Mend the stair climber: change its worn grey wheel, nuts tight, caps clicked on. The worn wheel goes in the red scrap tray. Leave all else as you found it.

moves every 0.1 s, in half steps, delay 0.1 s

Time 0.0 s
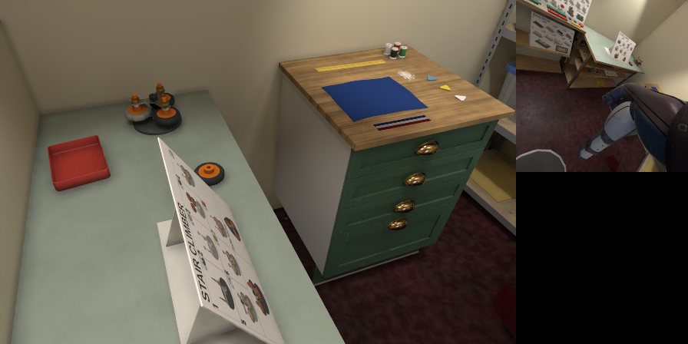C540 R729606212500600500414500552081t513490603i518589604m503590605r489590602l476588586e763536262

hold
R500496500
R500484500e500484500
R500468500e500468500
R499454498e500456500
R499446498e502454503
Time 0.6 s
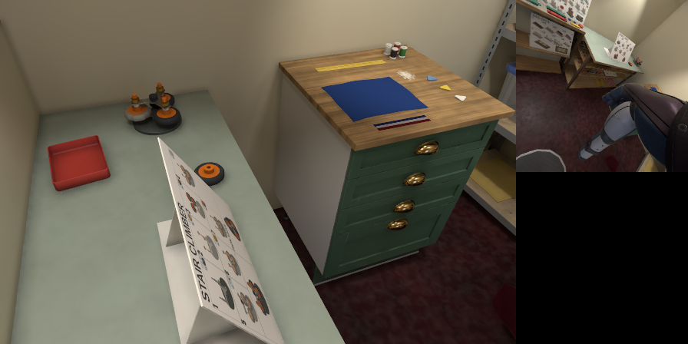C540 R729602212500600500414500552081t513490603i518589604m503590605r489590602l476588586e763533262

R500448500e501454502
R500450500e501454502
R500456500e500456500
R499460498e499458498
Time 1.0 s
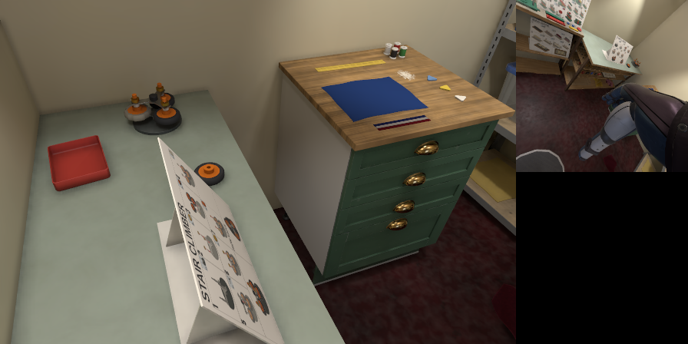C540 R729592212500600500414500552081t513490603i518589604m503590605r489590602l476588586e764524262

R499458498e499456498
R500458500e499456498
R500454500e500454500
R500460500e499456498
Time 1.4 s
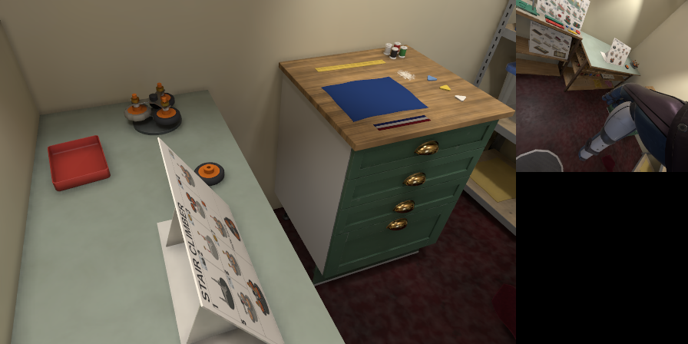C540 R729583212500600500414500552081t513490603i518589604m503590605r489590602l476588586e764515262

R500474500e496462495
hold
hold
hold
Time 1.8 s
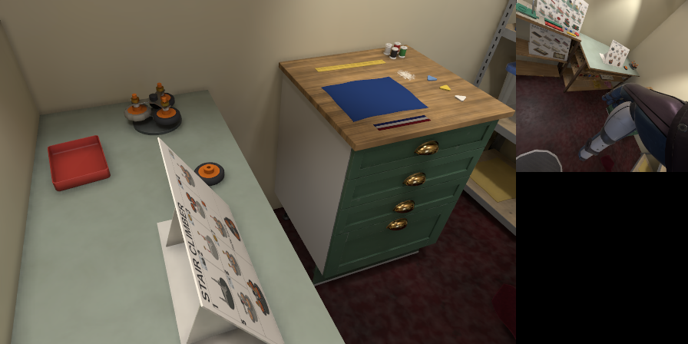C540 R729577212500600500414500552081t513490603i518589604m503590605r489590602l476588586e763508262

hold
hold
R499498498
B501500500
B505498501
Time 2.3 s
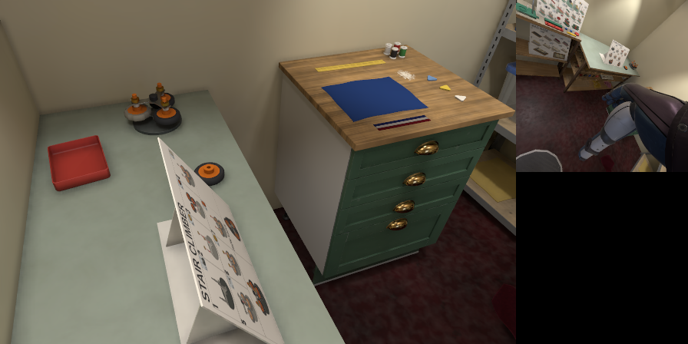C540 R729577212500600500414500552081t513490603i518589604m503590605r489590602l476588586e763508262

B510497502
B515495503
B519494504
B524492505
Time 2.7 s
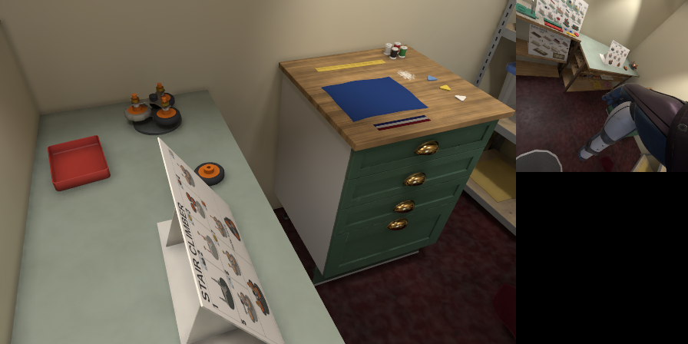C540 R727577214500600500414500551081t513490603i518589604m503590605r489590602l476588586e760508264

B529491505
B533489506
B537488507
B542487508
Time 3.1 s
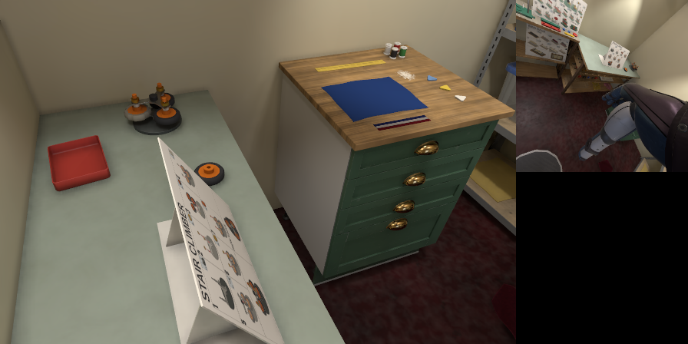C540 R719577222500600500413500550081t513490603i518589604m503590605r489590602l476588586e752508273

B546486508
B549484509
B552483510
B557482511
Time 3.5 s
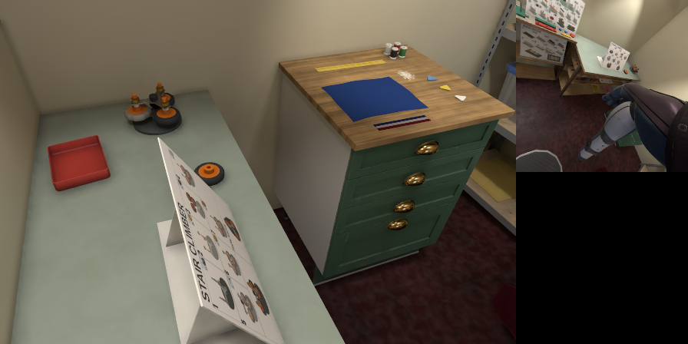C540 R706577235500600500412500548081t513490603i518589604m503590605r489590602l476588586e738508286

B559482511
B563480512
B565480512
B568479513
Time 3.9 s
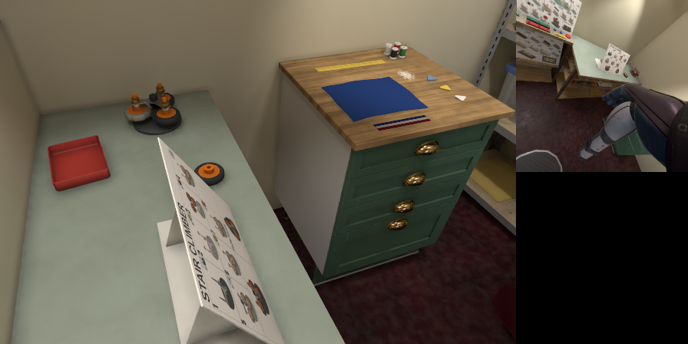C540 R689577251500600500411500545081t513490603i518589604m503590605r489590602l476588586e719508303

B568478513
B571477513
B573477514
B575477514
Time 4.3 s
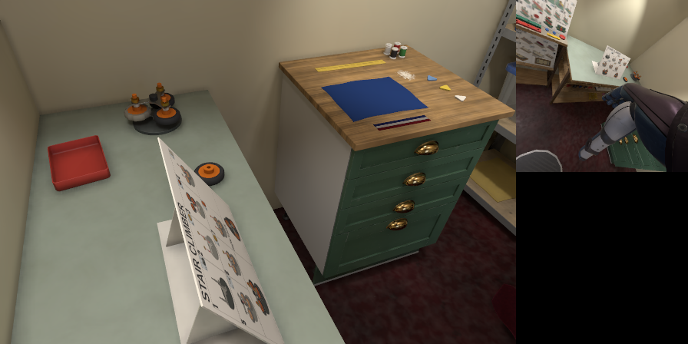C540 R668577269500600500409500542081t513490603i518589604m503590605r489590602l476588586e696508322

B574477514
B576477514
B576476514
B576476514
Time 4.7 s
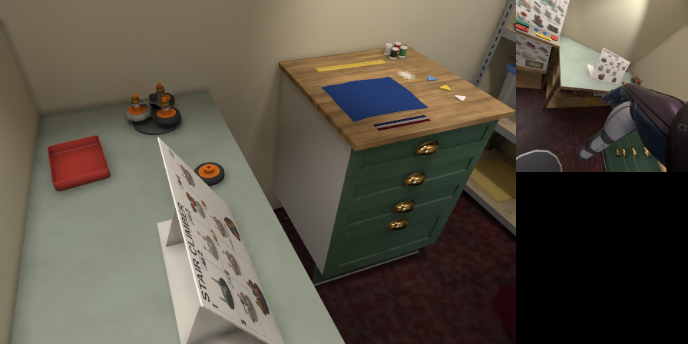C540 R645577288500600500408500538081t513490603i518589604m503590605r489590602l476588586e670508342

B574477514
R502500499 B575477514
B573477514
B572477514
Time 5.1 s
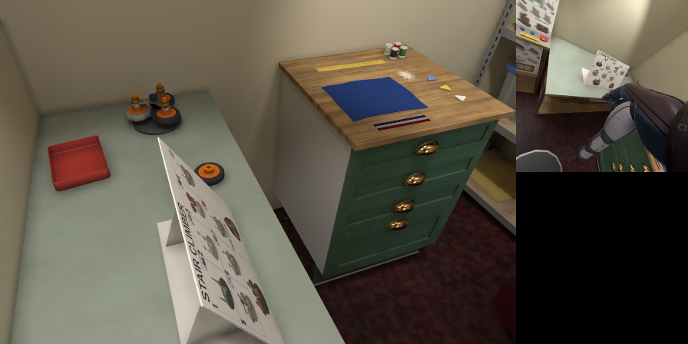C540 R620577306500600500406500534081t513490603i518589604m503590605r489590602l476588586e644508361

B571478514
B568479513
B566479512
B564480512
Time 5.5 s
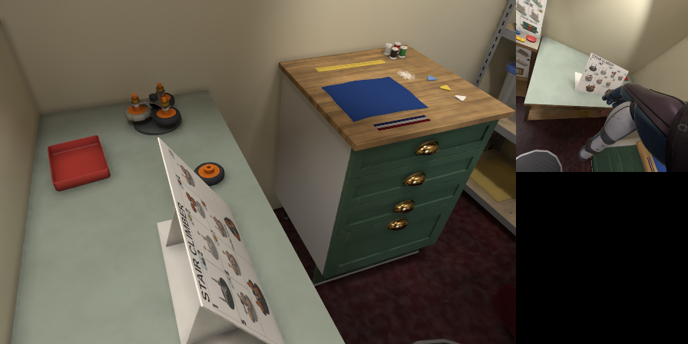C540 R596577323500600500405500531081t513490603i518589604m503590605r489590602l476588586e618508378

B562481512
B558482511
B555482510
B552483509
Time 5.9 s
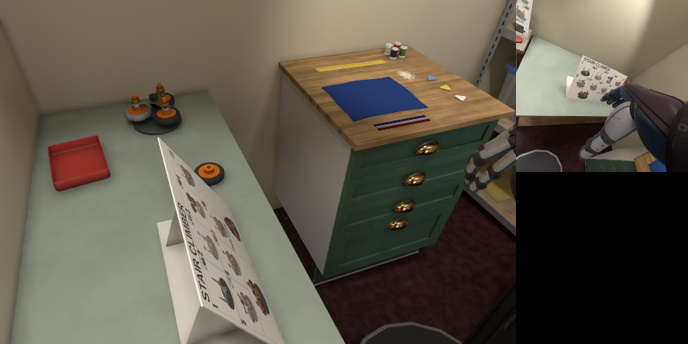C540 R575577336500600500404500527081t513490603i518589604m503590605r489590602l476588586e595508392

B548485509
B544486509
B540487508
B536488507
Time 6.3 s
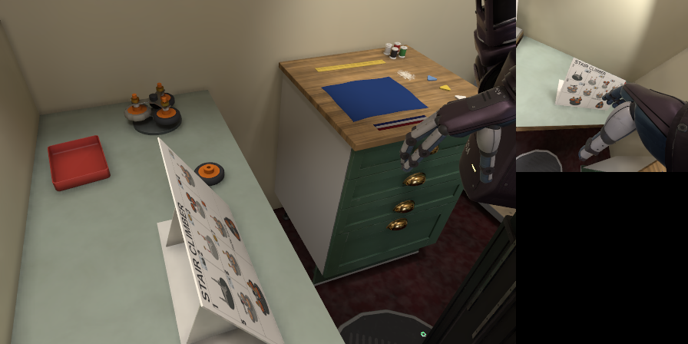C540 R558577346500600500403500525081t513490603i518589604m503590605r489590602l476588586e576508403

B531490506
B528492505
B523493504
B518494503
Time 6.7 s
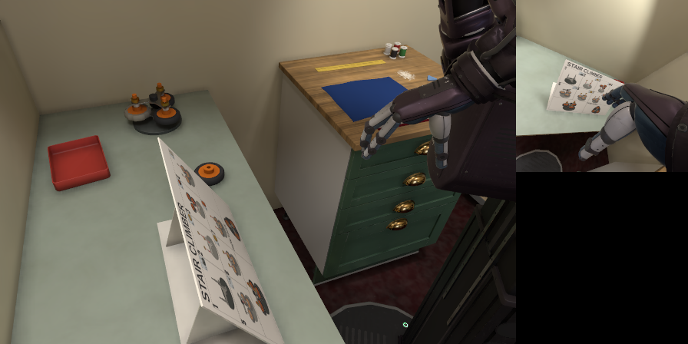C540 R547577352500600500403500523081t513490603i518589604m503590605r489590602l476588586e564508409

B513496502
B508498501
hold
hold
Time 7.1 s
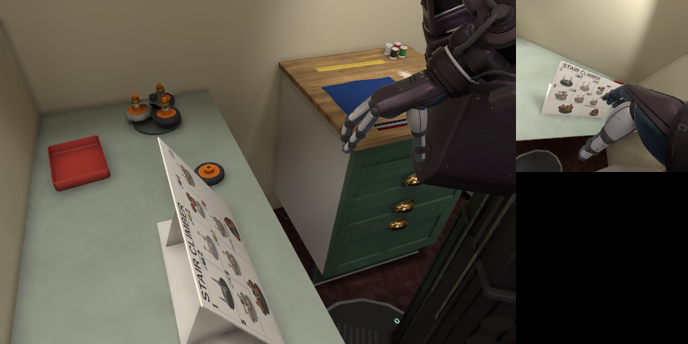C540 R541577355500600500403500522081t513490603i518589604m503590605r489590602l476588586e558508412

hold
hold
hold
hold
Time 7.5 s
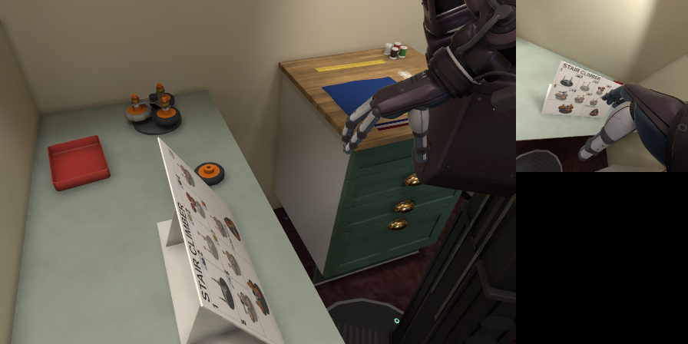C540 R542577355500600500403500522081t513490603i518589604m503590605r489590602l476588586e558508412

B501499502
B502497510
B505493521
B508489532
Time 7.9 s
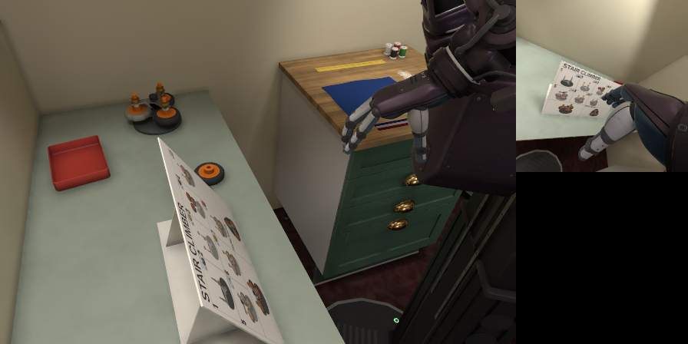C540 R542577354500600500402500521081t513490603i518589604m503590605r489590602l476588586e558508412

B512485542
B514482552
B517480562
B519478569
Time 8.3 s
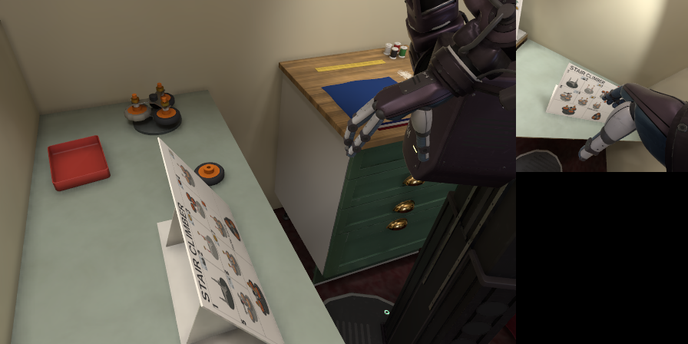C540 R543577354500600500401500510081t513490603i518589604m503590605r489590602l476588586e552508413

B521476575
B522474580
B522473582
B523473583
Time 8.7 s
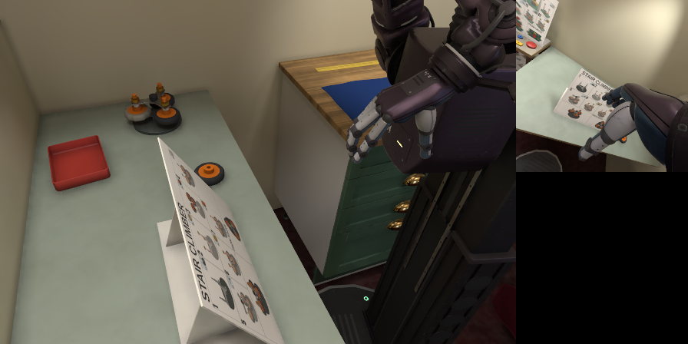C540 R544577353500600500401500489081t513490603i518589604m503590605r489590602l476588586e540508413

B523473584
B523473582
B521474578
B520476574
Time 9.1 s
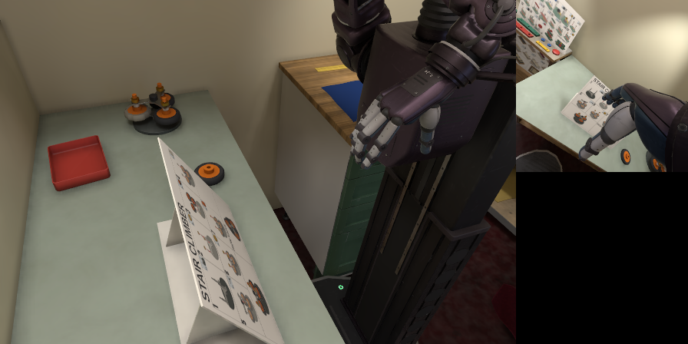C540 R545577353500600500406500466081t513490603i518589604m503590605r489590602l476588586e528508410

B518478568
B516480559
B514483551
B511487541
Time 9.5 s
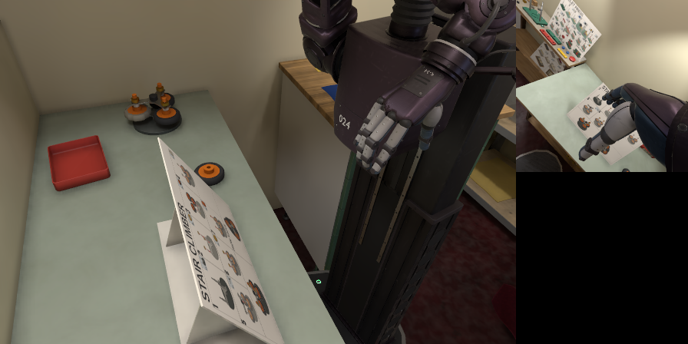C540 R547577353500600500415500448081t513490603i518589604m503590605r489590602l476588586e519508405

B508490531
B505493520
hold
hold
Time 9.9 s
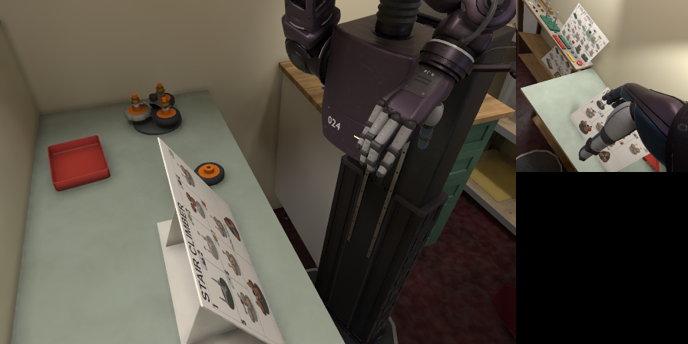C540 R547577352500600500420500440081t513490603i518589604m503590605r489590602l476588586e514508402

hold
hold
hold
hold
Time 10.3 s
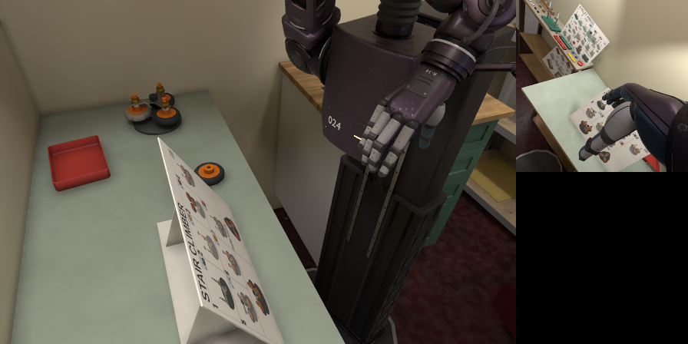C540 R548577352500600500420500440081t513490603i518589604m503590605r489590602l476588586e514508402

E500495
E500481
E500458
E500431
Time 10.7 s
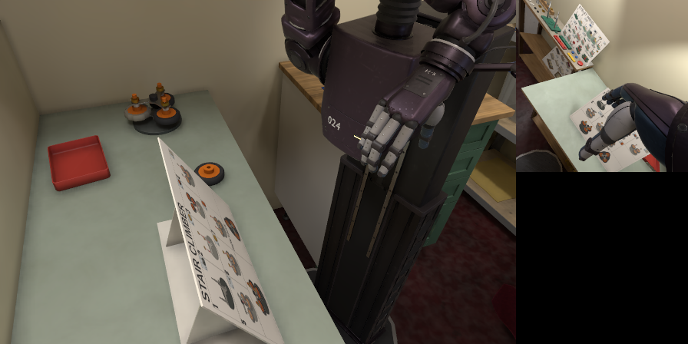C540 R548577352500600500420500440081t513490603i518589604m503590605r489590602l476588586e514508402

E463440
E418461
E373484
E345495
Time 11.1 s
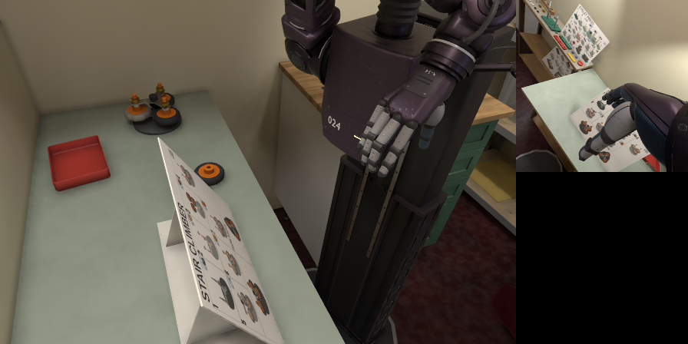C540 R548577352500600500420500440081t513490603i518589604m503590605r489590602l476588586e514508402

E328498
E319499
E317500
E364544
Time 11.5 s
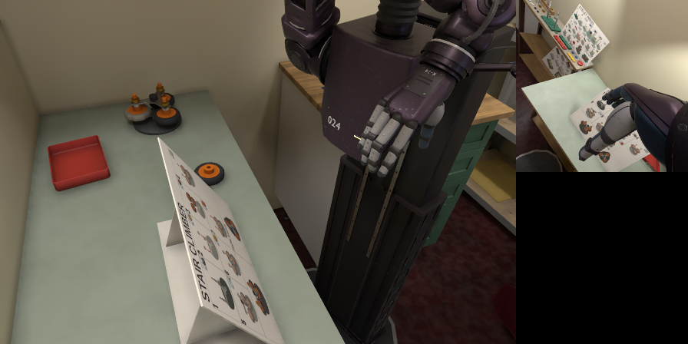C540 R548577352500600500420500440081t513490603i518589604m503590605r489590602l476588586e514508402

E420591
E468624
E490628
E497614
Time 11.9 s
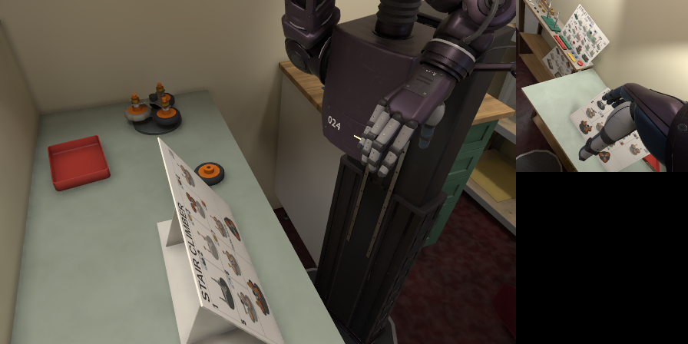C540 R548577352500600500420500440081t513490603i518589604m503590605r489590602l476588586e514508402

E499590
E500562
hold
hold
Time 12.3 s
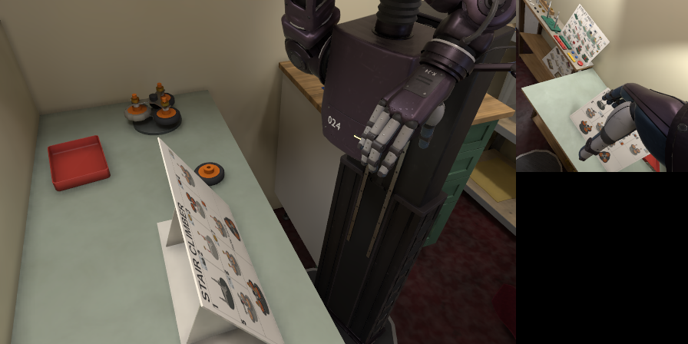C540 R548577352500600500420500440081t513490603i518589604m503590605r489590602l476588586e514508402

hold
hold
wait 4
Rr500496501
Ri501500500m501500500r500476499l501487505
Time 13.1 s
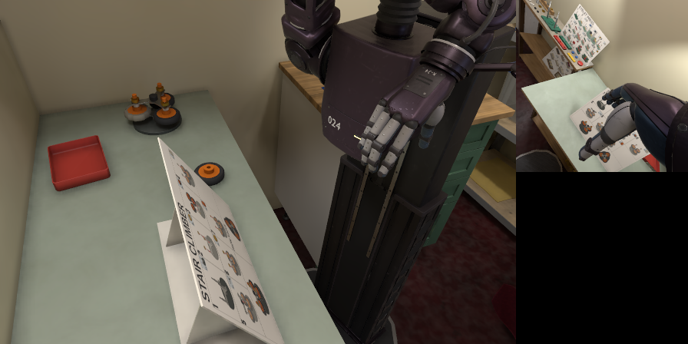C540 R548577352500600500420500440081t513490603i518589604m503590605r489590602l476588586e514508402

Ri502500500r501450481l504461502
Rm502500500r502452459l506448481
Rr502473457l505462461
Rr501494474l502486467
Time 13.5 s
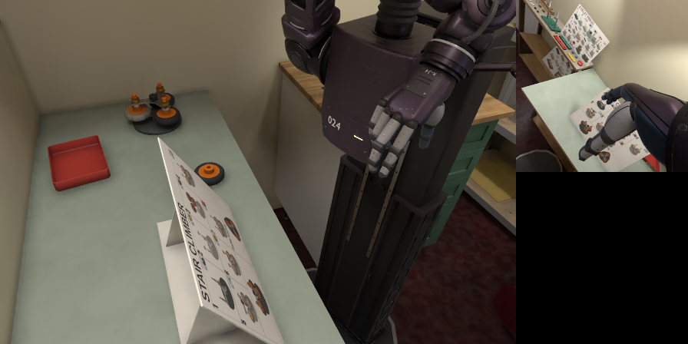C540 R548577352500600500420500440081t513490603i519589604m505590605r490540582l480547586e514508402

Rl500499484
Rl500500497
Rr500500499l501500498
hold
R503500500500498497500
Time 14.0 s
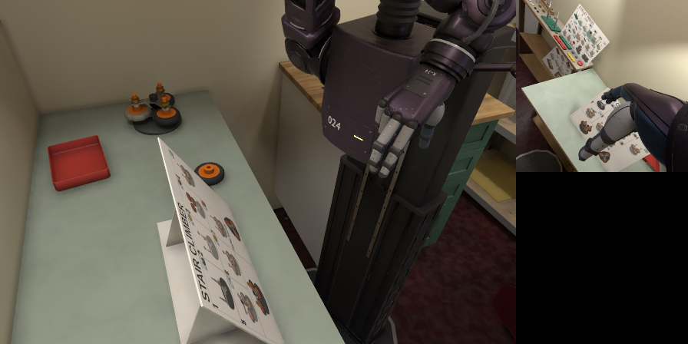C540 R548577352500600500420500440081t513489603i520589604m505590605r491534556l482532553e514508402

R506500500502496493500l500500498
R507498499502494490500e478508493
R508496500502492490500
R511496500502490487500e466514490
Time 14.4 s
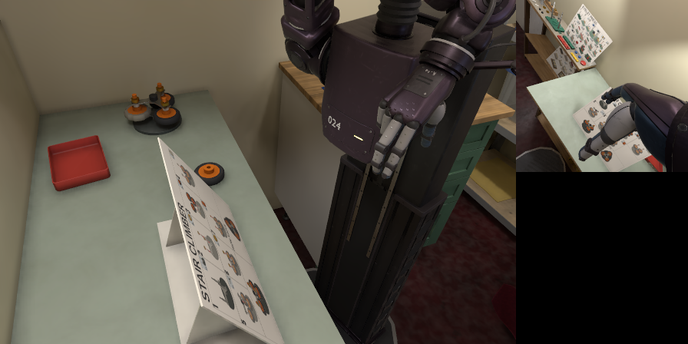C540 R549577353504600501421504438081t513489603i520589604m505590605r491534556l482532551e512509402

R513496502501488483500e459518488
R511494500502488479500e452524490
R511490500501486477500e449526489
R513486499501486475500e445532488
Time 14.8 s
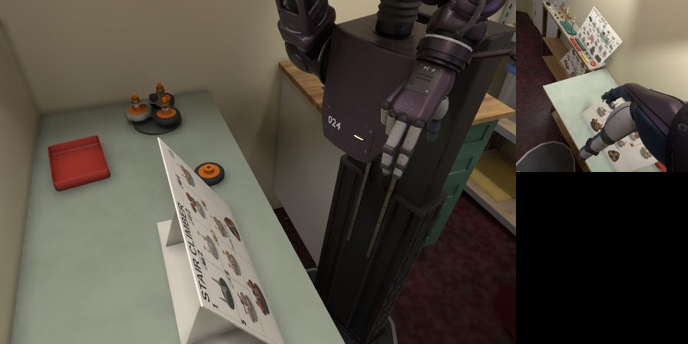C540 R551576353515599502427512432081t513489603i520589604m505590605r491534556l482532550e505512400

R513484499500484473500e440536488
R510482499498484469500e435544489
R504480499497484467500e431552490
R500476497497484465500e430560492
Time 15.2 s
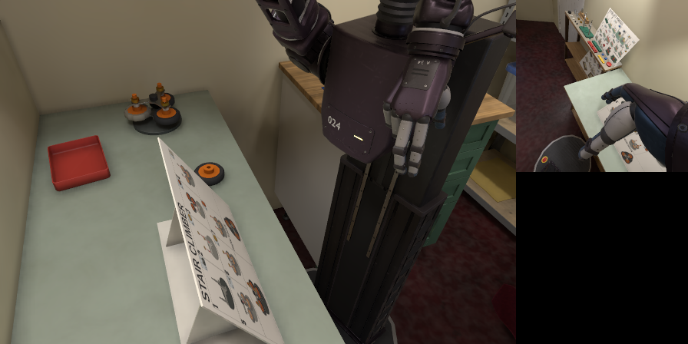C540 R554573353533594504439525425081t513489603i520589604m505590605r491534556l482532550e493519398

R496472496496486463500e428568493
R489470494492486461500e429574497
R480470494490488460500e429584500
R471472492489492459500e430594504
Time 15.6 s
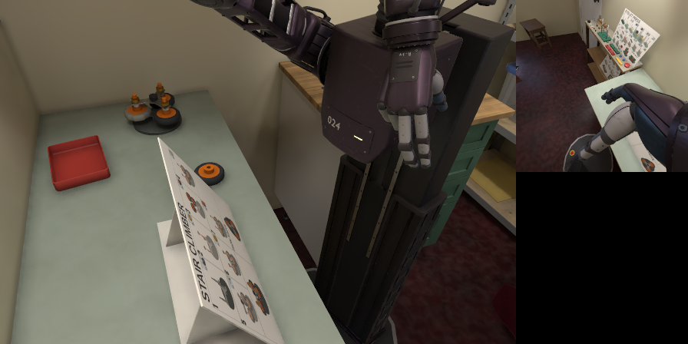C540 R554567352555583506455535418081t513489603i520589604m506590605r491534556l482532550e479532396

R464472490488494457500e435604509
R454476488485498457500e441608516
R442480488485500457500e447618522
R431488487485504457500e455620531
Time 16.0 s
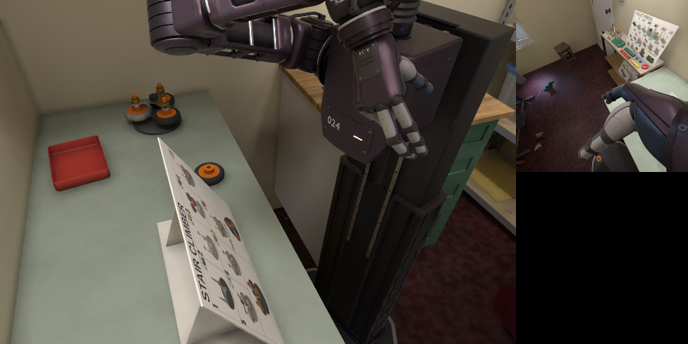C540 R547561350577564502470539413081t513489603i520589604m506590605r491534556l482532550e466553398

R421496486483510458500e462628538
R413508488483514461500e471630548
R405518492485518463500e484634553
R401532496487522466500e495630562
